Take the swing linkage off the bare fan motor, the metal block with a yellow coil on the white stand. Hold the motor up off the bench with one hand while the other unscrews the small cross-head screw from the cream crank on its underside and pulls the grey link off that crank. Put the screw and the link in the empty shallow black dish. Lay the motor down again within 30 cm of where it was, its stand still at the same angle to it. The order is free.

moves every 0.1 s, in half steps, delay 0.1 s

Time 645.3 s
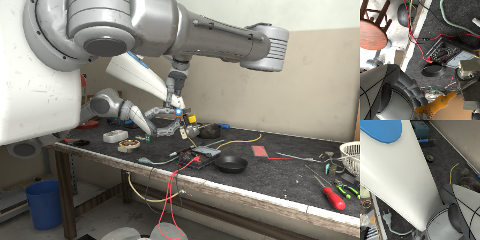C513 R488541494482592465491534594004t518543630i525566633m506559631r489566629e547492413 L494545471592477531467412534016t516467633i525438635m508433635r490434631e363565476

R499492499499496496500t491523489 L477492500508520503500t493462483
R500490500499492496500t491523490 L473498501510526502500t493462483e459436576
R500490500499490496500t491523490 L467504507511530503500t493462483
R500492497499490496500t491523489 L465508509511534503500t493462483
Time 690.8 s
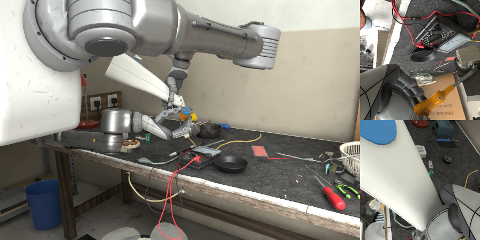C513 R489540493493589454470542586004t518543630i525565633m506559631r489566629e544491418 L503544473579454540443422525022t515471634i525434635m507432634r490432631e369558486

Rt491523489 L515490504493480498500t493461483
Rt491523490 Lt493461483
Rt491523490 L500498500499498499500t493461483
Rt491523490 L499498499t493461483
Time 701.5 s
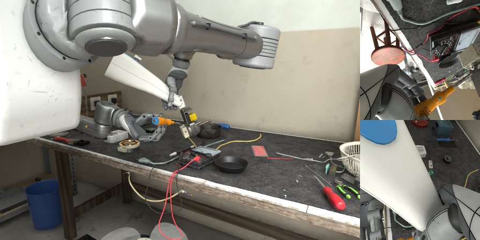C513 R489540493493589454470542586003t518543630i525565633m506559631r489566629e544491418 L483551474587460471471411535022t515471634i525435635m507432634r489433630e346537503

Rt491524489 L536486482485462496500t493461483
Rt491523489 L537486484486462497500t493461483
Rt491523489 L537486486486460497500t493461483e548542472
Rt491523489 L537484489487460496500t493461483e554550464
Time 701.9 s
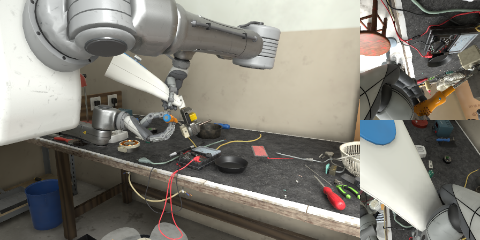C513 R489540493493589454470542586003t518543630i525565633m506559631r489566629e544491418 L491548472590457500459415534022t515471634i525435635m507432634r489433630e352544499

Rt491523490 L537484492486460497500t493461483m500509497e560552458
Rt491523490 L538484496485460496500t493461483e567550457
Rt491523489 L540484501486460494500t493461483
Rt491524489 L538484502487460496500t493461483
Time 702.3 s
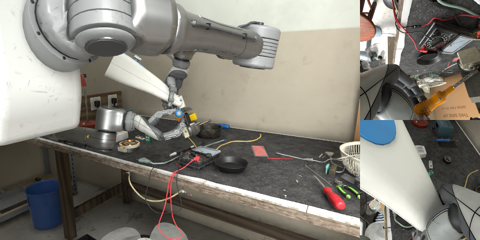C513 R489540493493589454470542586003t518543630i525565633m506559631r489566629e544491418 L498546472585456529449419529022t515471634i525435635m507432634r489433630e364553491

Rt491523489 L531486503489466497500t493461483
Rt491523490 L524488505489472497500t493461483
Rt491523490 L514490503492480497500t493461483
Rt491523490 Lt493461483
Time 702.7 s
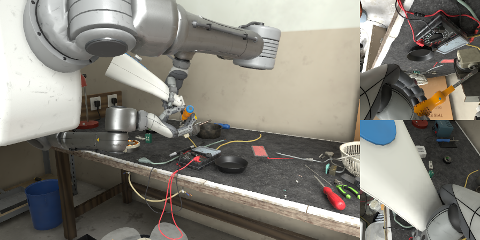C513 R489540493493589454470542586003t518543630i525565633m506559631r489566629e544491418 L505543474575457551441423522022t515471634i525435635m507432634r489433630e377561482

Rt491523489 L500498500t493461483
Rt491523489 Lt493461483
Rt491523489 Lt493461483m499508498
Rt491523490 L493498498503506500500t493461483
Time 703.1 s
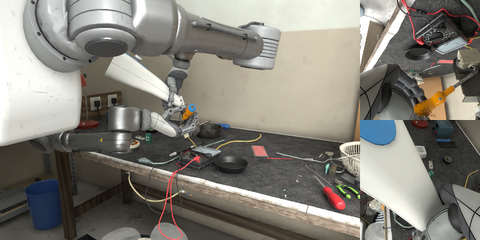C513 R489540493493589454470542586003t518543630i526565633m506559631r489566629e544491418 L506543474572458555439423521022t515471634i525435635m507432634r489433630e379562479

Rt491523490 L486498497506512500500t493461483
Rt491523490 L479498495506516500500t493461483
Rt491523489 L479496495506516500500t493461484m500509497
Rt491523489 L483492494504512501500t493461483
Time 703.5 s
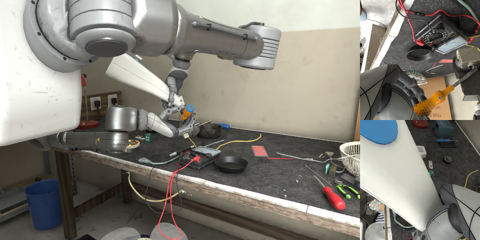C513 R489540493493589454470542586003t518543630i525565633m506559631r489566629e544491418 L504543473576457549441423523022t515471633i525434635m507432634r489433630e375560483

Rt491523489 L487488496503508500500t493462483i498517493
Rt491523490 L483490494506514500500t493462483
Rt491523490 L473496493508524500500t493462483
Rt491523490 L463502494511532503500t493462484i497516494
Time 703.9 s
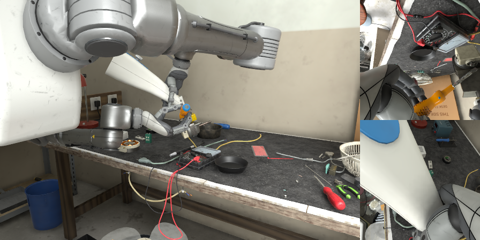C513 R489540493493589454470542586003t518543630i525565633m506559631r489566629e544491417 L501542472580456542444422526022t515471633i526434635m508432635r489432631e371557488

Rt491523489 L459508498514536503500t493462484
Rt491523489 L460508499514538503500t493462484
Rt491523489 L462510504514538503500t493462483
Rt491523490 L463510505514538503500t493462483i498517493
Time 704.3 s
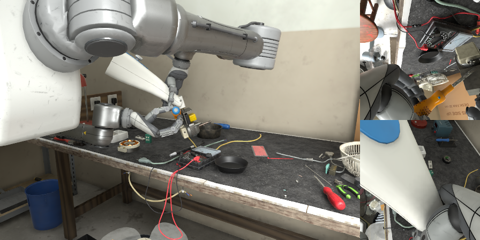C513 R489540493493589454471542586003t518543630i525565633m506559631r489566629e544491417 L494543471588456518452418532022t515471633i525434635m508431635r489432631e358548496

Rt491523490 L462510509514540503500t493462483m499510496
Rt491523490 L463508511514540503500t493462483
Rt491523489 L464508515514540503500t493462484
Rt491523489 L466508517514538503500t493462484
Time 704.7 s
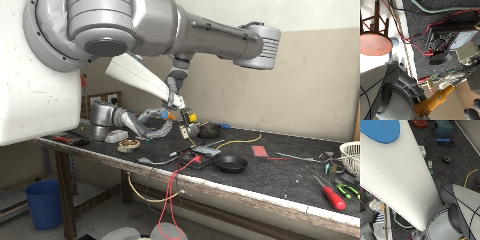C513 R489540493493589454471542586003t518543630i525565633m506559631r489566629e544491417 L487546472590457490463414535022t515471633i525434635m507432634r489432631e348539502

Rt491523490 L466506519514538503500t493462484
Rt491523490 L467506521514538503500t493462484
Rt491523490 L470504524514538503500t493462484
Rt491523489 L473504524514538503500t493462484
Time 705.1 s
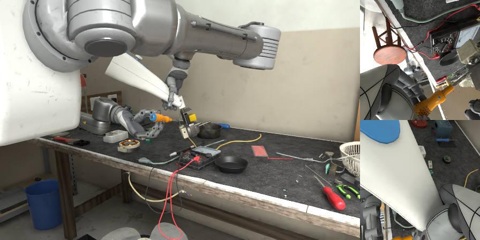C513 R489540493493589454471542586003t518543630i525565633m506559631r489566629e544491417 L481548474586461466473410536022t515471633i525434635m507432634r489432631e345531506

Rt491523489 L476504527514540503500t493462484
Rt491523490 L477504531514540503500t493462484
Rt491523490 L480502531514538503500t493462484
Rt491523490 L483502531514538503500t493462484i497516494e548460526
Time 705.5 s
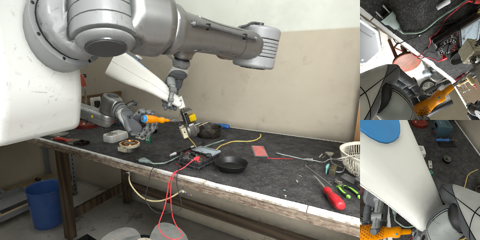C513 R489540493493589454471542586003t518543630i525565633m506559631r489566629e544491417 L475550479574467441485407533022t515471633i525434635m507432634r489432631e348524511

Rt491523489 L485502531514538503500t493462484
Rt491523489 L487500532514538503500t493462484
Rt491523490 L490500532514538503500t493462484i498517493r501506498
Rt491523490 L492498532514538503500t493462484
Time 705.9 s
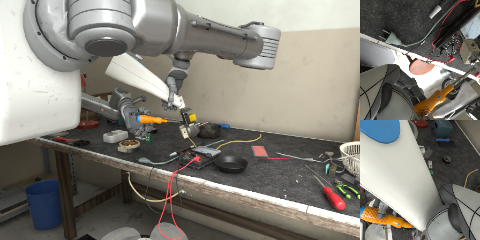C513 R489540493493589454471542586003t518543630i525565633m506559631r489566629e544491417 L470551486554476419496403526022t515470633i524434635m507431634r489432631e357517515

Rt491523490 L494498531514536503500t493462484
Rt491523489 L497498520510524502500t493462484i498517494
Rt491523489 Lt493462484
Rt491523490 Lt493462484
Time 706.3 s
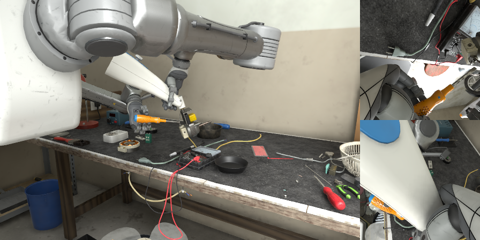C513 R489540493493589454471542586003t518543630i525565633m506559631r489566629e544491417 L468552492534484407502402518022t515470633i525434635m507431634r490432631e369512517

Rt491523490 L496496496500502500500t493462484
Rt491523490 Lt493462484
Rt491523489 L500498497t493462484
Rt491523489 Lt493462484
